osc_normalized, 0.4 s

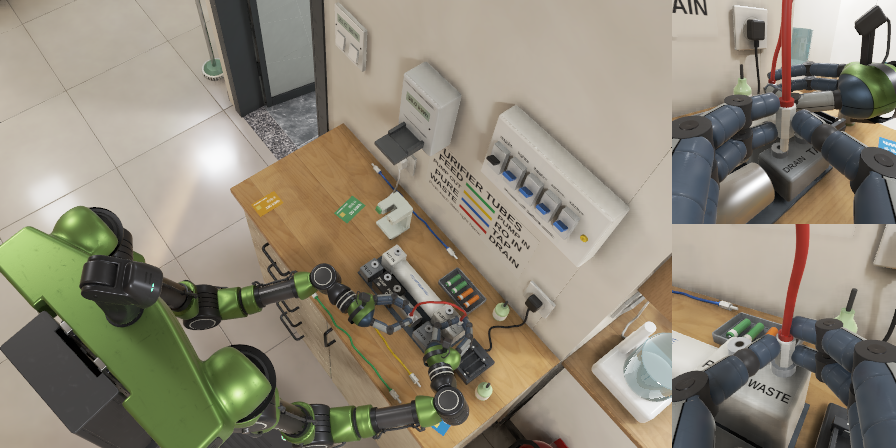R 613 -404 958, 96 22 -17, 24 -96 14, 6, tips 0 -11 143, 12 12 147, -12 12 147. L 529 -295 980, 56 -83 0, -83 -56 -2, 8, tips 0 14 145, 12 -12 146, -12 -11 146. Base. Camera -8 -566 2511, 35 34 -87, 67 -74 -1

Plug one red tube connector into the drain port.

[0.002, -0.002, 0.030, 0.000, 0.000, 0.000, 1.00, 0.000, -0.028, 0.024, 0.000, 0.020, 0.019, 0.000, 0.019, 0.019, 0.004, -0.003, -0.003, 0.000, 0.000, 0.000, 1.00, 0.000, 0.000, 0.000, 0.000, 0.000, 0.000, 0.000, 0.000, 0.000, 0.000, 0.000, 0.000]
